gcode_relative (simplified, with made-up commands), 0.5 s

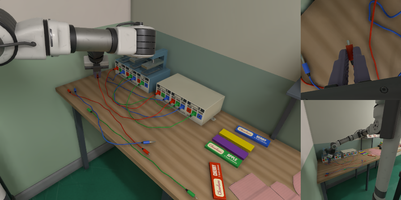R 680 305 77, 19 31 -93, 85 -52 0, 10. Base. Camera 152 -550 631, 61 55 -58, 70 -71 6

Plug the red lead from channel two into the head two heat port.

G91 G1 X42.2 Y-14.0 Z9.2 A0.0 B0.2 C-20.2 S0.0
